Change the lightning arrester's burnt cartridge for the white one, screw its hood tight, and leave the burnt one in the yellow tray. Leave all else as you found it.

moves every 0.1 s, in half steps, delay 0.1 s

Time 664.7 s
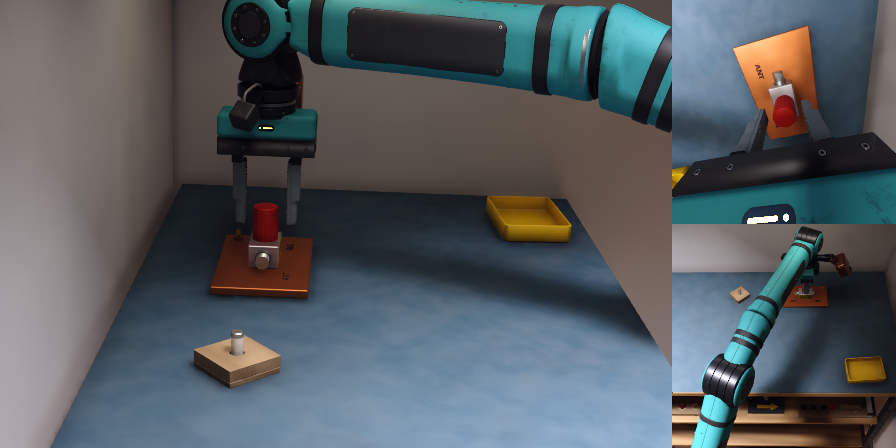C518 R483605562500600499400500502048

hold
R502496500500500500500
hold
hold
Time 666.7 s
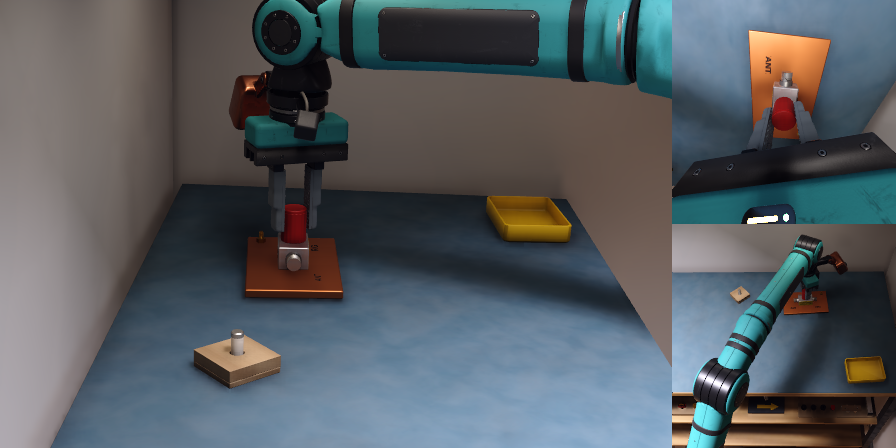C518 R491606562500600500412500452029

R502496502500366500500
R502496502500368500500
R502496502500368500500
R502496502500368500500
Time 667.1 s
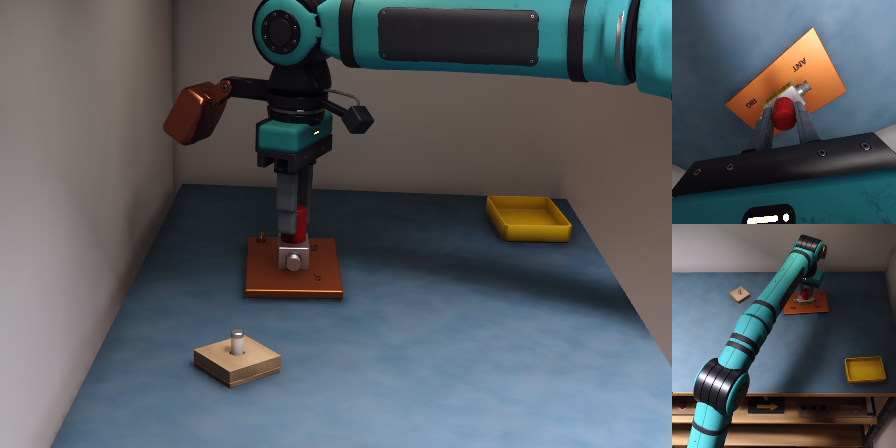C518 R491606562500600500474500403029

R502496502500366500500
R502496502500366502500
R502496502500368502500
R501496504500368500500
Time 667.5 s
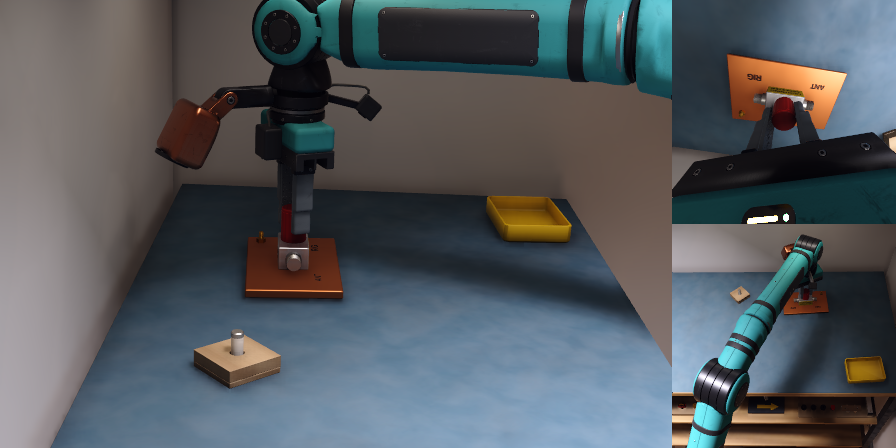C518 R491606562500600500553500415029

R501496504500368500500
R501496504500368500500
R500496502500368500500
R500496502500368500500
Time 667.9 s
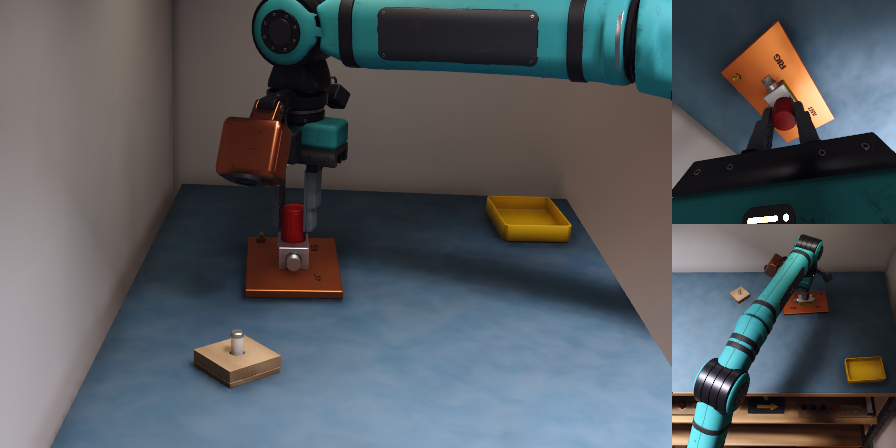C518 R491606562500600500598500479029

R500496502500368500500
R500496502500368502500
R500496502500374502500
R500496502500412500500
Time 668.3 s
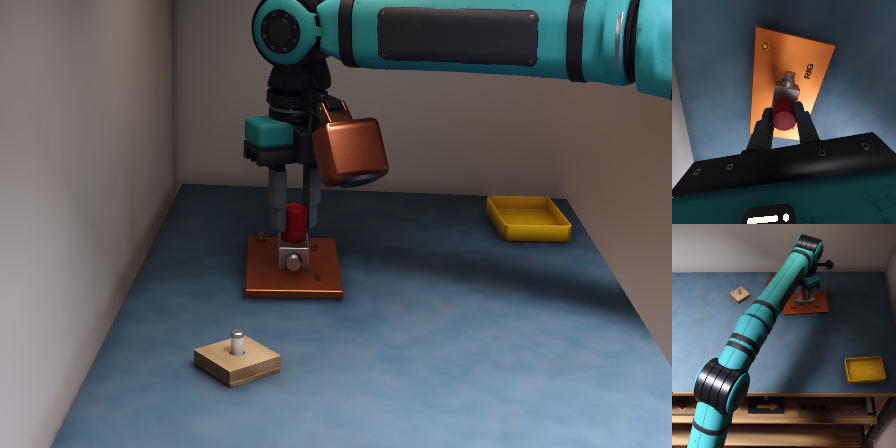C518 R491606562500600499583500556029

hold
R500496502500486500500
hold
hold
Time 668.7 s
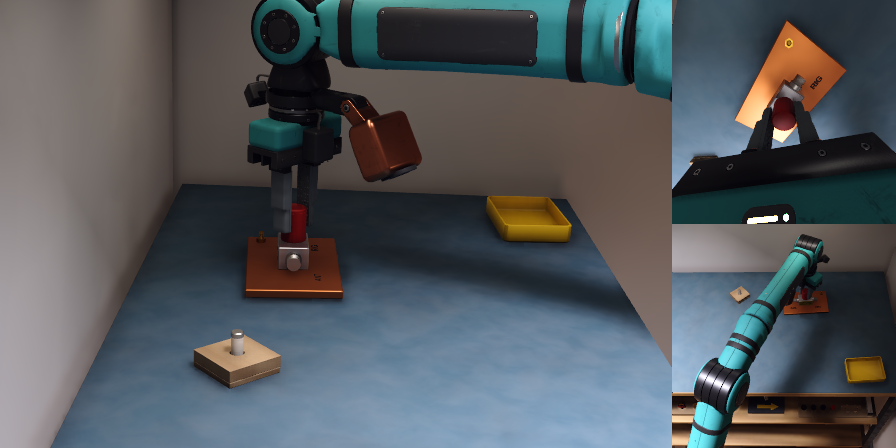C518 R491606562500600499564500577029

R500496502500500502511
hold
hold
hold
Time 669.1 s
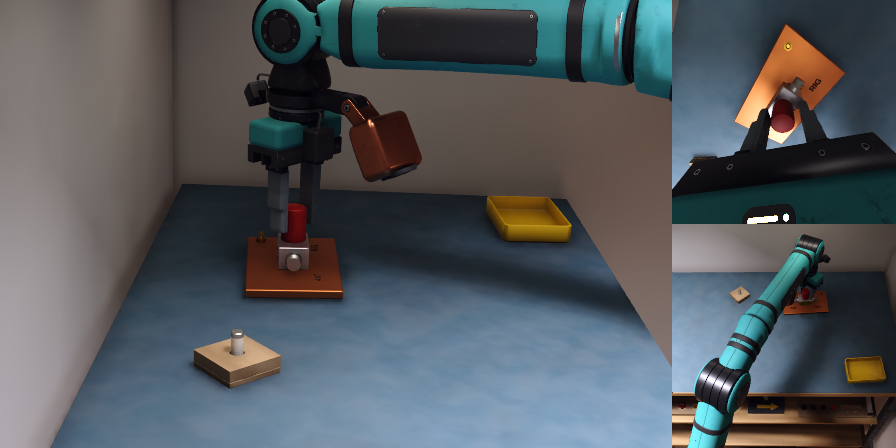C518 R491606563500600500564501577040

R502496498500506500500
R502496498500544500500
R502498498500586500500
R502498498500618500500
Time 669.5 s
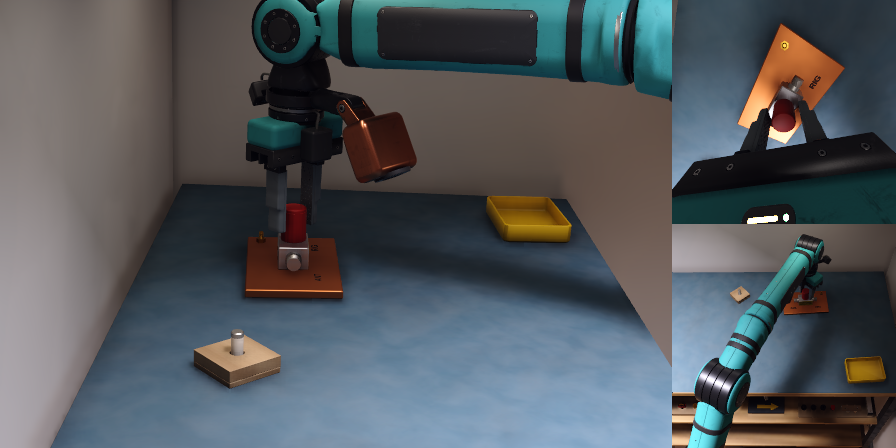C518 R491606563500600500574500567040

R502498498500628500500
R502498498500630500500
R504498497500630500500
R504498497500630500500
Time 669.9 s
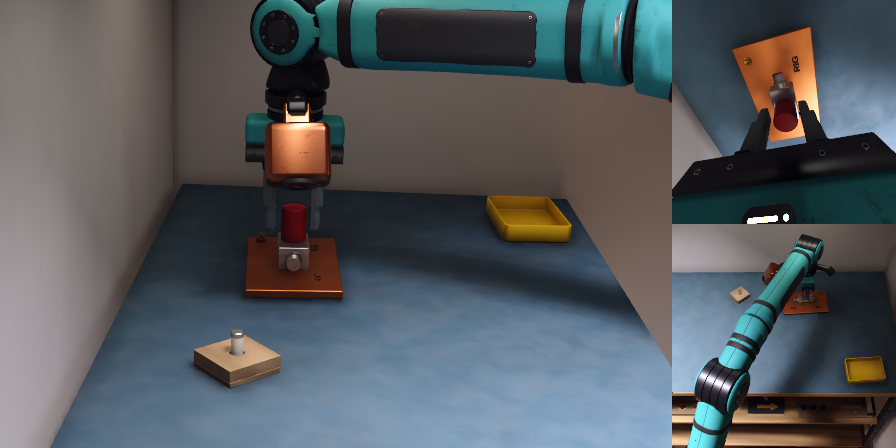C518 R491606563500600500600500496040

R504496499500628502500
R502496500500628502500
R502496498500630502500
R502498498500630500500
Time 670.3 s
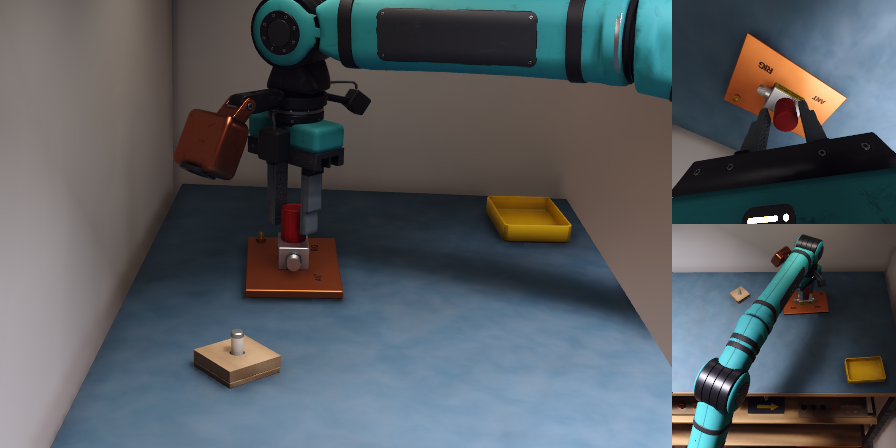C518 R491606563500600500567500426040

R502498498500630500500
R504498497500628500500
R504498497502630502500
R504498497502630502500
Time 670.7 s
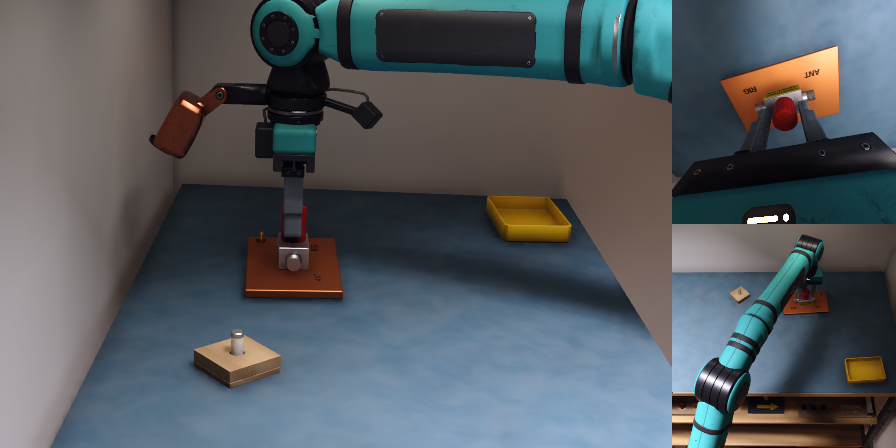C518 R491606562500600499494499400040

R502496498502630500500
R502496498500628500500
R502498498500628500500
R502498498502630500500
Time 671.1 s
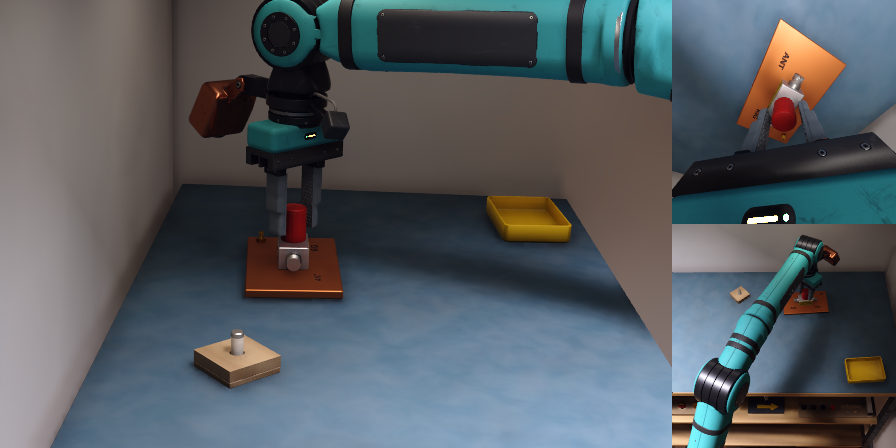C518 R491606562500600500424500435040

R502498498502630500500
R502498498502630500500
R502498498500628500500
R502496498500628500500
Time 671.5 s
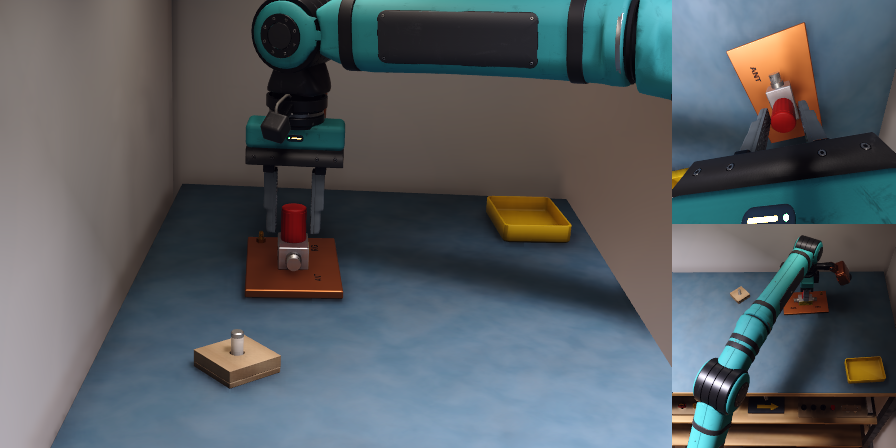C518 R491607562500600500400500510040

R502498498500630500500
R504498499500630500500
R504498499500630500500
R504498499500628498500
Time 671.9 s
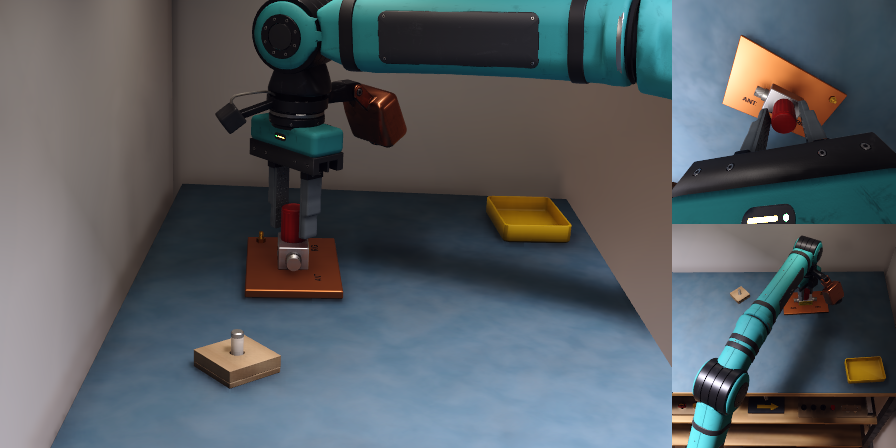C518 R491607562500600500437499578040

R502498498498622498500
R502498498498586500500
R502496498
R502496498500512500500
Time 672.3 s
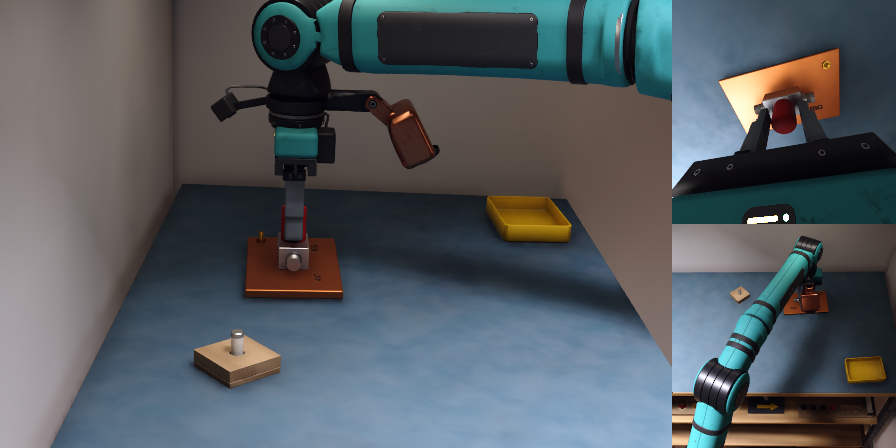C518 R491607562500600500498500600040

R502496498
hold
R502496500500498500460
hold
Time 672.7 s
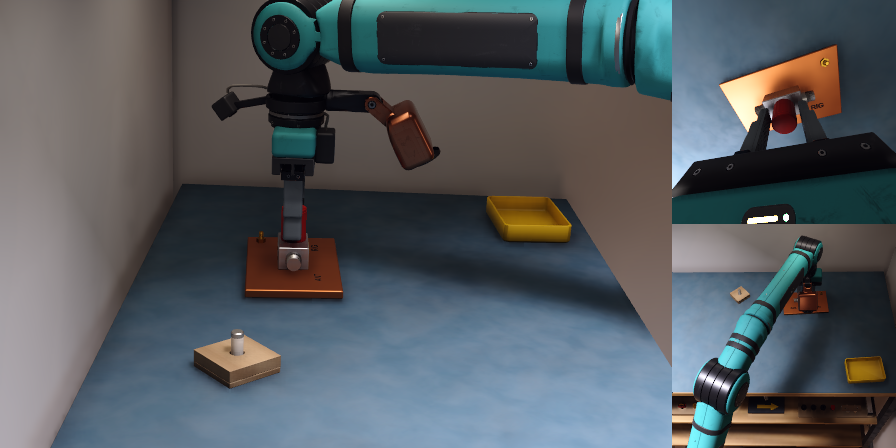C518 R491607562500600500500500600040

hold
hold
R502496498500494500500
R502496498500456500500
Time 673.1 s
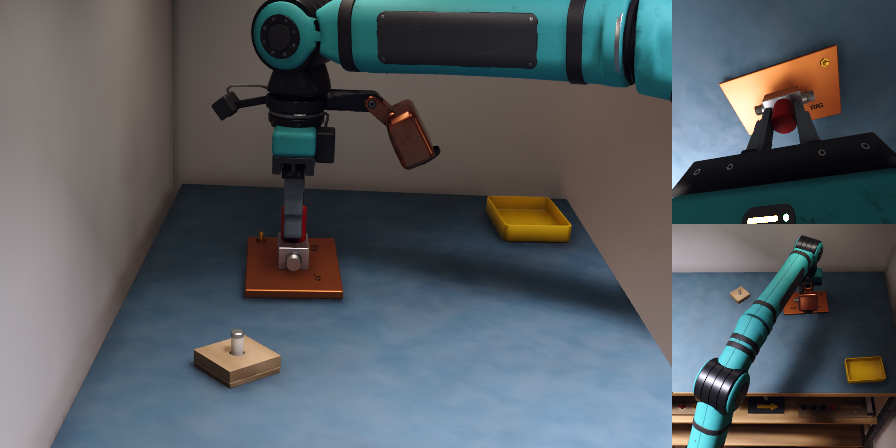C518 R491607562500600500500500600029

R502496498500414500500
R502496498500384500500
R502496500500374500500
R502496500500372500500
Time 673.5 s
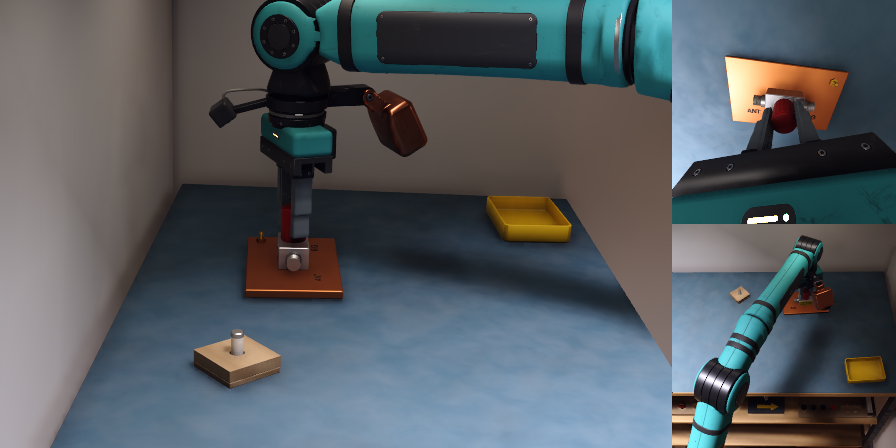C518 R491607562501600500450501587029

R502496500500370500500
R502496500500370500500
R502496500500370500500
R502496498500372500500
